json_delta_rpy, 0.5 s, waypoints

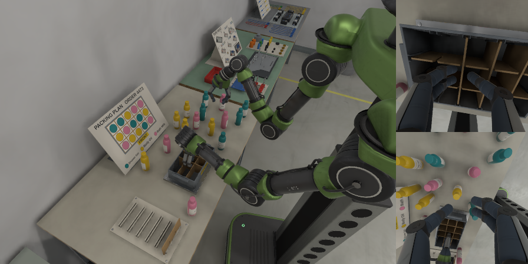R 441 -422 248, 0 0 -100, -100 -6 0, 34, tips 0 -26 145, 12 25 147, -12 25 147. L 532 -120 72, 3 9 -100, -26 -96 -9, 19, tips 0 19 145, 12 -17 147, -12 -17 146. Base. Camera 411 588 1018, 9 -70 -71, -98 -17 4

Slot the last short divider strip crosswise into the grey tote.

{"right": {"position": {"x": -0.2, "y": 0.7, "z": 0.4}, "rotation": {"roll": -0.1, "pitch": 0.0, "yaw": 0.0}, "thumb": {"thumb_x": 0.0, "thumb_y": -0.3, "thumb_z": 0.1}, "index": {"index_x": 0.0, "index_y": 1.1, "index_z": 0.1}, "middle": {"middle_x": 0.0, "middle_y": 1.1, "middle_z": 0.1}}, "left": {"position": {"x": 11.0, "y": 56.8, "z": 52.0}, "rotation": {"roll": 0.4, "pitch": 0.2, "yaw": 13.6}, "thumb": {"thumb_x": 0.0, "thumb_y": 0.4, "thumb_z": -0.1}, "index": {"index_x": 0.0, "index_y": -1.0, "index_z": -0.1}, "middle": {"middle_x": 0.0, "middle_y": -1.0, "middle_z": 0.0}}, "base": {"forward": -0.1, "left": -0.1, "turn_left": 0.0}}
